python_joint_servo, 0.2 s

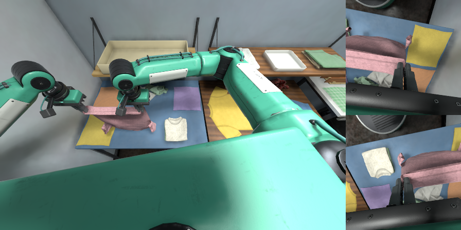R joints 80 7 -85 109 79 -98 111, 432 82 397, 6 -1 -100, 18 98 0, 4. L joints 44 63 -39 124 75 -103 39, 477 339 398, 8 -2 -100, 18 98 0, 3. Torso joints 831. Base. Camera 121 -10 845, 49 -9 -87, -18 -98 0
right.servo_j([1.398, 0.130, -1.477, 1.902, 1.371, -1.716, 1.933])
right.gripper.move(0.004)
left.servo_j([0.765, 1.101, -0.682, 2.166, 1.311, -1.803, 0.679])
left.gripper.move(0.003)
torso.move(0.831)
base.move(0.000, 0.000, 0.000)

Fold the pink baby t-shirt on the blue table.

right.servo_j([1.398, 0.130, -1.479, 1.902, 1.371, -1.717, 1.932])
right.gripper.move(0.002)
left.servo_j([0.765, 1.102, -0.682, 2.166, 1.309, -1.805, 0.679])
left.gripper.move(0.002)
